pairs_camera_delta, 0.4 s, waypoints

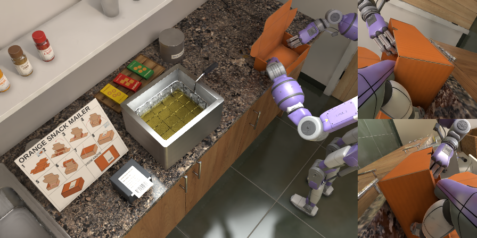R 572 -379 1792, -52 18 83, -64 57 -52, 3, tips 15 41 122, 20 59 124, 5 60 124, -13 61 121. L 413 -232 1716, -40 9 91, -69 62 -37, 7, tips 12 -37 124, 21 -59 124, 4 -57 125, -12 -58 121. Base. Camera 2234, -1 -55 -83

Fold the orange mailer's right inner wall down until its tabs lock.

R: position x=-2 y=+2 z=+0 rotation rx=-3.9 ry=-5.6 rz=-1.5 grip=-3 thumb thumb_x=+4 thumb_y=+29 thumb_z=-16 index index_x=+0 index_y=-15 index_z=-6 middle middle_x=-1 middle_y=-8 middle_z=-3 ring ring_x=+1 ring_y=-6 ring_z=-2 | L: position x=+0 y=+4 z=+5 rotation rx=+0.3 ry=-0.4 rz=+0.4 grip=-7 thumb thumb_x=+1 thumb_y=-9 thumb_z=-3 index index_x=+0 index_y=+0 index_z=+0 middle middle_x=+0 middle_y=+4 middle_z=-2 ring ring_x=-1 ring_y=+2 ring_z=-1 | base forward=+0 left=+0 turn_left=+0.0
